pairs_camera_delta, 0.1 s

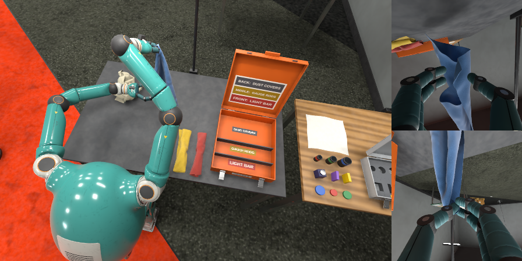R -190 -374 911, 29 -34 90, -91 -39 15, 0, tips 0 -4 145, 12 5 147, -12 5 148. L -262 -235 1224, 99 8 7, 6 -98 20, 39, tips 0 29 145, 12 -27 146, -12 -28 146. Base. Camera 1124, 5 -46 -89

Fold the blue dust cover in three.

R: position x=+0 y=+0 z=+0 grip=+1 thumb thumb_x=+0 thumb_y=+14 thumb_z=-7 index index_x=+0 index_y=-10 index_z=-5 middle middle_x=+0 middle_y=-14 middle_z=-7 | L: position x=+15 y=+0 z=+0 rotation rx=+2.0 ry=+2.3 rz=+1.7 grip=+1 thumb thumb_x=+0 thumb_y=+0 thumb_z=+0 index index_x=+0 index_y=-1 index_z=+0 middle middle_x=+0 middle_y=-1 middle_z=+0
